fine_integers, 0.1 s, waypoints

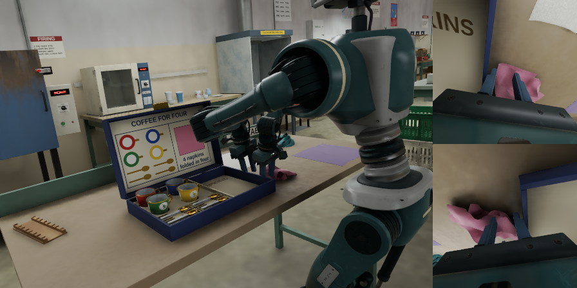R 363 9 32, 21 -15 -97, 3 99 -15, 36. L 453 8 34, -9 -14 -99, -2 -99 15, 35. Base. Camera -372 860 449, 74 -63 -24, -66 -75 -10
36332,910,3241,203,29179,-2278,3555,45340,771,3413,29922,-428,-1323,3457,0,0,0

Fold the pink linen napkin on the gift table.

36393,990,3233,209,29140,-2360,3577,45351,1079,3208,29867,-354,-1221,3559,-23,25,4
